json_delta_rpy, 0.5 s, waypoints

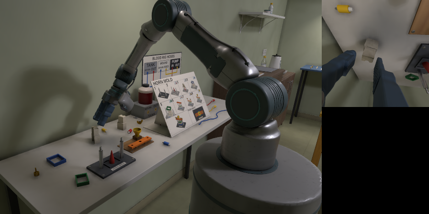R 670 158 101, 2 51 -86, -100 6 1, 44. Base. Camera -284 595 542, 73 -60 -33, -62 -78 5

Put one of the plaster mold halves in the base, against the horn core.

{"arm": {"position": {"x": 4.3, "y": 10.6, "z": -43.0}, "rotation": {"roll": -0.5, "pitch": -0.4, "yaw": 0.0}}, "base": {"forward": 0.0, "left": 0.2, "turn_left": 0.0}}
